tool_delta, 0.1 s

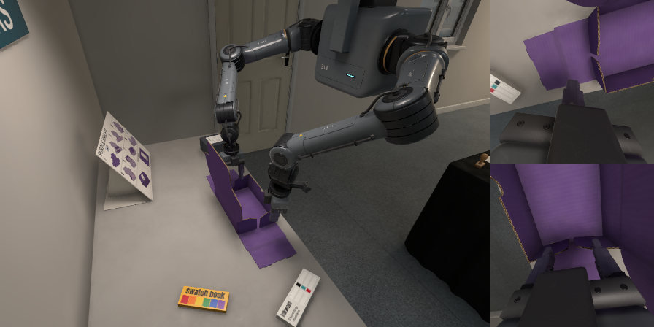R -44 674 915, 4 99 -10, -90 -1 -43, 69. L 108 642 647, -6 99 8, 0 -8 100, 0. Base. Camera 760, 1 55 84, 100 -2 0

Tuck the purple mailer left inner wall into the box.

R497499507501500500501 L490459518505496475500 B500500500
